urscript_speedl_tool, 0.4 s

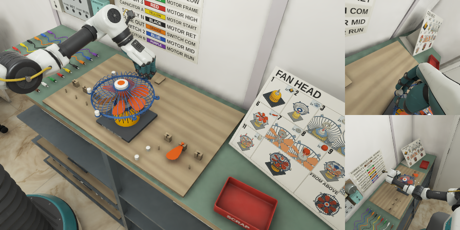R -88 581 753, 0 100 0, 93 0 -37, 12, tips 15 28 124, 24 55 126, 6 55 126, -10 40 66, -22 39 59. Base. Camera 731, 1 72 69, 100 -1 0

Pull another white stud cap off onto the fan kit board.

speedl(in_tool([0.000, 0.000, 0.000, 0.00, 0.00, 0.00]), a=5)
rq_move(255)
set_thumb([0.005, 0.055, -0.018])
set_index([-0.004, -0.018, -0.011])
set_middle([-0.002, -0.016, -0.012])
set_ring([0.000, 0.000, -0.008])
set_little([0.002, 0.000, -0.005])
set_base([0.000, 0.000, 0.000])
